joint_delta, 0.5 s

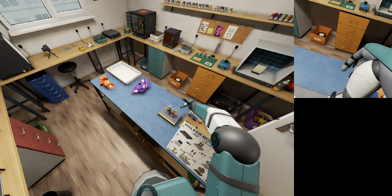R joints -61 53 82 4 44, 370 641 985, -28 37 -89, 88 46 -9, 35, tips 15 12 125, 15 81 125, 7 44 74. Torso joints 743. Base. Head 77 52. Camera -43 247 1688, 14 60 -79, 98 -22 0

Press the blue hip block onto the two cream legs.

R596571409571442501t500499500i500500500m500500499 B500500500 E500500
